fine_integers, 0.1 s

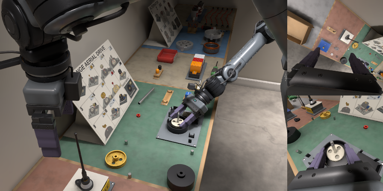R 408 -165 38, 57 61 -55, 73 -69 0, 60. L 525 392 436, 11 -5 -99, 33 -94 8, 94. Base. Camera 259 680 750, 28 -78 -57, -95 -33 -1
40760,-16472,3814,-22689,-9792,-12299,5954,52469,39213,43615,30267,5250,1472,9400,0,0,0

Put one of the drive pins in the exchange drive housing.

40792,-16365,5214,-22688,-9788,-12304,5959,52467,39220,43616,30267,5252,1473,9400,-3,-3,0
